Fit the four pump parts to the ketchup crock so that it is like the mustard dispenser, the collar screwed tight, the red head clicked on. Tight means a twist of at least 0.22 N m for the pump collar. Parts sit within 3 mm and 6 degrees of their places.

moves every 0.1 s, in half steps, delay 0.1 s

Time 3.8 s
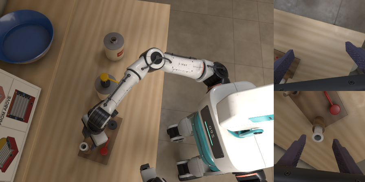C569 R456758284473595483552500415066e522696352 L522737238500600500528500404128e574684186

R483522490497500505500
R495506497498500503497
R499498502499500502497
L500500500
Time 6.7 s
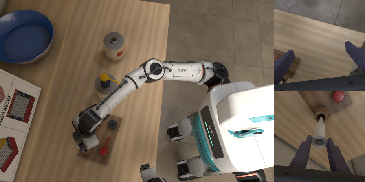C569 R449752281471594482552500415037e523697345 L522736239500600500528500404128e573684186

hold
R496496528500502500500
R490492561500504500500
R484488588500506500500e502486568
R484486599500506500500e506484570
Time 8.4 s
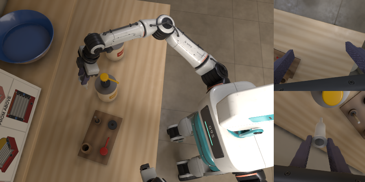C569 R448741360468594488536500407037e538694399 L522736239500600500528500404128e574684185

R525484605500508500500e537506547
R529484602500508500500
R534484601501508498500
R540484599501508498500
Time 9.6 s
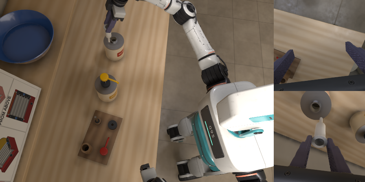C569 R476731423466594493521500402037e565704423 L522736239500600500528500404128e573684185

R511514520
hold
hold
hold
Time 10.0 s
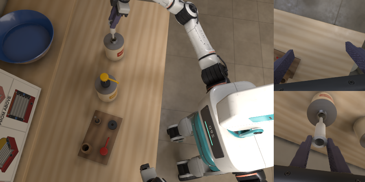C569 R478733427467594493520500402037e566706424 L522736239500600500528500404128e573684185

R500524500500500500508
R500550500
R502562501
R502562501
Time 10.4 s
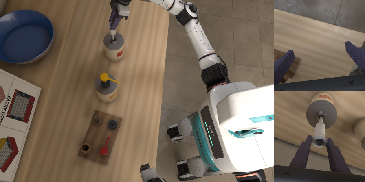C569 R478740427467594494520501402037e569710426 L522736239500600500528500404128e573684185

R501554498
R501544498
R502542501
R500546500
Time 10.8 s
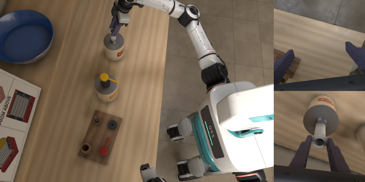C569 R479752427467594494520500402038e572715428 L522736239500600500528500404128e573684185

R500552500
R500554500
R500542500
R500528500
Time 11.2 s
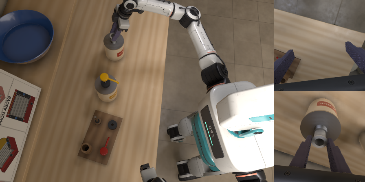C569 R479763427467594494520500402038e574718428 L522736239500600500528500404128e573684185

R500522500
R500518500
R500514500
hold
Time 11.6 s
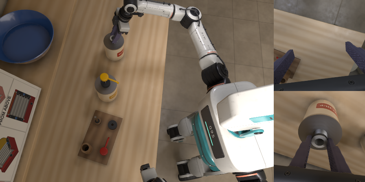C569 R479766427466594494520501402038e575719429 L522736238499600500528500404128e573684185

hold
R502508501499500497490
R500504500499500497519
R500502500
hold
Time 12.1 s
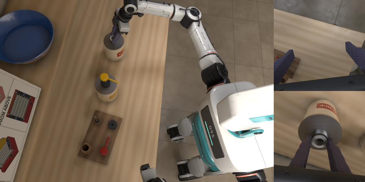C569 R479766427467594494520501402038e574718429 L522737238500600500528500404128e573684185

hold
hold
hold
R500496500
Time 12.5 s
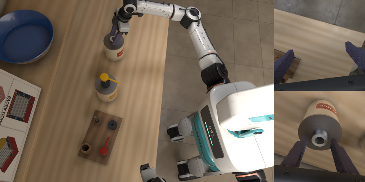C569 R479766427467594494520500402057e574718429 L522736239500600500528500404128e573684185

R494476494
R486458485
R464468458500500496497
R444490433501500491496e433448468
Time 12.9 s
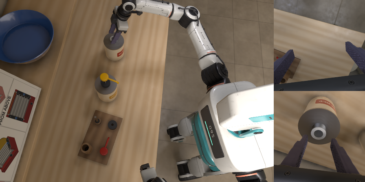C569 R475760423468594493520500402057e569714427 L522736239499600500528500404128e573684185

R434504422503500490500e427444458
R432504421503500495500
R439508418501500494497
R445508415500500493496
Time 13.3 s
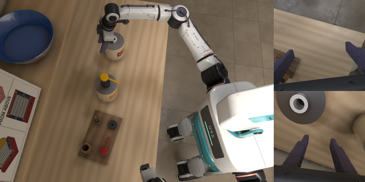C569 R460761405475597495520500402051e552704416 L522736239499600500528500404128e573684186

R454506408502500492500
R460506405502500492500
R468506403501500494500e447484437
R475508400501500494497e452486435
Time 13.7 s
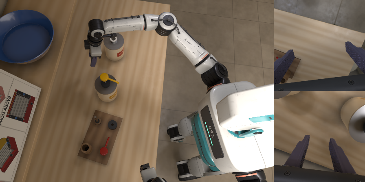C569 R451763385481598496520500402049e538701401 L522736238500600500528500404128e573684186

R480508398502500492500e457490431
R486508397502500492500
R495506398502500492500
R502506397500500493500
